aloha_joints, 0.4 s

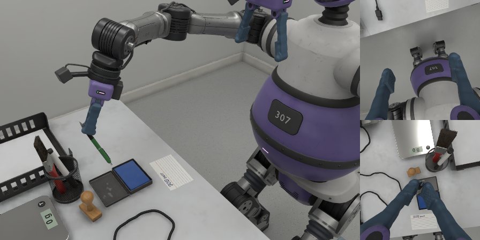R joints 103 10 -87 45 -99 83 -118, 719 -135 235, 40 -2 -92, -41 -90 -16, 7. L joints 147 13 -106 82 -36 98 -115, 375 35 404, 0 0 -100, 0 -100 0, 100. Torso joints 145. Camera 910 467 697, -48 -64 -60, -80 59 1
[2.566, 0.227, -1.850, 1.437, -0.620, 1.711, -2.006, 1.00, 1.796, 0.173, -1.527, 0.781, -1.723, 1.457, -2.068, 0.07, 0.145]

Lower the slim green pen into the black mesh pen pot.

[2.566, 0.227, -1.850, 1.437, -0.620, 1.711, -2.006, 1.00, 1.797, 0.211, -1.611, 0.819, -1.881, 1.271, -2.201, 0.00, 0.145]
